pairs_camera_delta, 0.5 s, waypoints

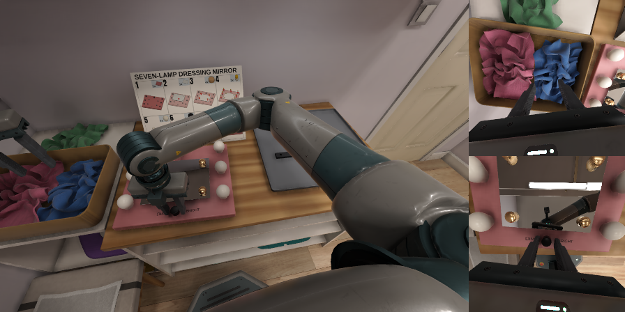R -181 163 547, 0 65 76, 100 -3 3, 39. L -570 31 517, 0 65 76, 90 -33 29, 60. Base. Head -19 49. Camera 570, 0 -65 -76

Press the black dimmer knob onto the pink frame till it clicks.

R: position x=+0 y=-22 z=-25 | L: position x=+0 y=+0 z=+0 | base forward=+0 left=+0 turn_left=+0.0
